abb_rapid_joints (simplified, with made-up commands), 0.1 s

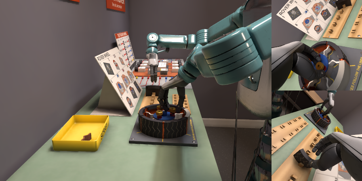R joints 51 46 -33 64 92 -92 -86, 493 -357 93, 0 0 -100, 1 100 0, 24, tips 15 27 125, 24 66 125, 7 66 125. L joints 72 35 -97 123 28 -69 70, 402 52 80, 0 0 -100, -88 48 1, 28, tips 15 -25 125, 24 -68 125, 7 -69 126. Torso joints 340. Base. Camera 421 888 387, 13 -95 -27, -99 -13 -2
T_ROB_R: MoveAbsJ [50.6,46.1,-33.5,63.8,91.9,-91.5,-86.4], v10, fine, tool0;
T_ROB_R: g_MoveTo 23.7;
T_ROB_R: Set_thumb [14.6,27.5,124.6];
T_ROB_R: Set_index [23.5,66.4,125.4];
T_ROB_R: Set_middle [6.9,65.9,124.9];
T_ROB_L: MoveAbsJ [71.8,34.9,-96.7,122.8,27.8,-68.9,70.4], v10, fine, tool0;
T_ROB_L: g_MoveTo 27.9;
T_ROB_L: Set_thumb [15.2,-25.4,124.7];
T_ROB_L: Set_index [24.1,-68.0,125.0];
T_ROB_L: Set_middle [6.9,-68.5,125.6];
Set_torso [340.4];
Set_base [0.0,0.0,0.0];

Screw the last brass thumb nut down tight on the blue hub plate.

T_ROB_R: MoveAbsJ [50.6,46.1,-33.4,63.9,92.0,-91.5,-86.3], v10, fine, tool0;
T_ROB_R: g_MoveTo 23.6;
T_ROB_R: Set_thumb [14.7,27.6,124.6];
T_ROB_R: Set_index [23.5,66.7,125.4];
T_ROB_R: Set_middle [6.9,65.8,125.0];
T_ROB_L: MoveAbsJ [66.1,25.4,-92.5,121.2,22.2,-94.8,94.2], v400, fine, tool0;
T_ROB_L: g_MoveTo 27.3;
T_ROB_L: Set_thumb [15.3,-25.4,124.8];
T_ROB_L: Set_index [24.0,-67.2,125.0];
T_ROB_L: Set_middle [6.9,-68.4,125.7];
Set_base [0.1,-0.2,0.0];
